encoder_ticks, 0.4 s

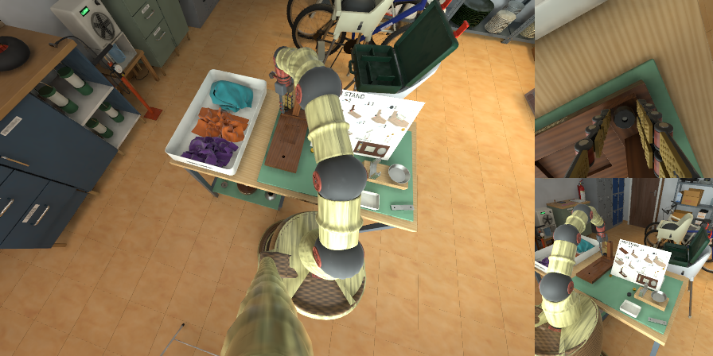R joints -15 49 20 52 -8 63 144, 774 166 882, -2 -13 -99, 82 -57 6, 39. Torso joints 213. Base. Camera 37 200 1678, 35 3 -93, 9 -100 0
1877,2602,2273,2639,1958,2760,3683,39,213,0,0,2048

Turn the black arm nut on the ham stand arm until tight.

1875,2597,2275,2643,1958,2758,3684,39,213,0,0,2048
